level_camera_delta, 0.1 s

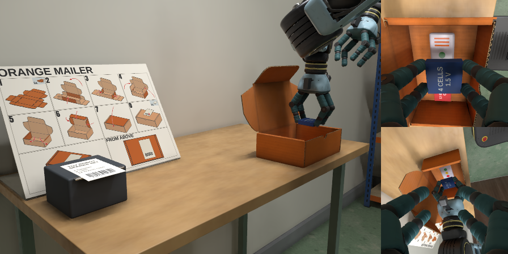R 489 5 1079, -45 87 -22, 45 0 -89, 39, tips 19 -27 131, 19 28 131, -19 27 131, -19 -28 131. L 349 176 992, -3 100 4, 69 5 -72, 43, tips 19 29 131, 19 -30 131, -19 -30 131, -19 30 131. Base. Camera 1057, 0 19 98, 100 1 0

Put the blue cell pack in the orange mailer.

R500500500500500500501t500500500i500500500r500500500 L496535502500500500485t500492498i500514497m500513497r500487497 B500500500
